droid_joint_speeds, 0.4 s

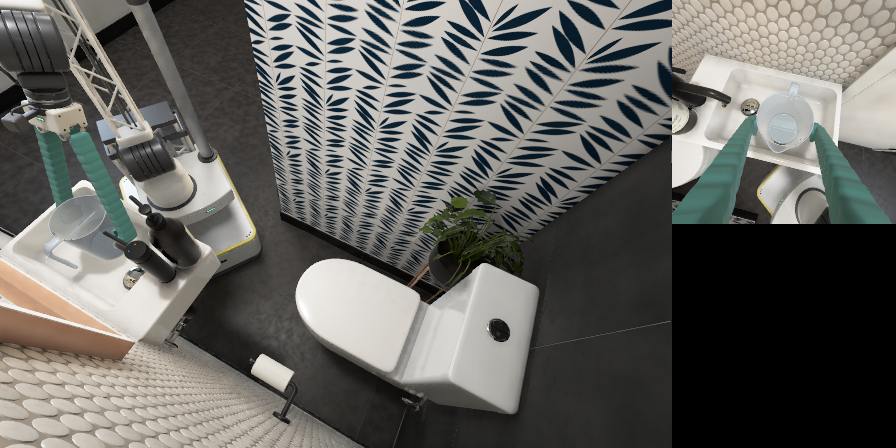R joints 0 -22 126 -20 62 -123, 452 -122 444, 25 -30 -92, -77 -64 0, 137. Torso joints 94. Camera 1047 177 1170, -38 28 -88, 50 87 6

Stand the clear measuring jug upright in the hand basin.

[-0.11, -0.05, -0.35, 0.03, 0.42, -0.03, 0.28, 0.000]
